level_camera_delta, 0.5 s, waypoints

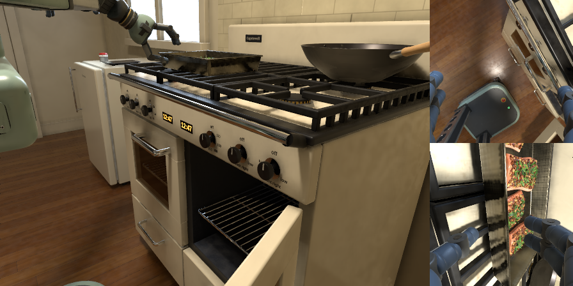R -150 64 1024, 66 59 47, 48 -81 34, 52, tips 0 -35 145, 12 34 146, -12 34 146. L -461 -58 1047, 5 98 17, 100 -5 1, 126, tips 0 75 145, 12 -74 147, -12 -74 147. Camera 1071, 0 36 93, 100 0 0

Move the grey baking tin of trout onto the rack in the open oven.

R530516520500499500483t500509500i500491500m500491500 L500500500
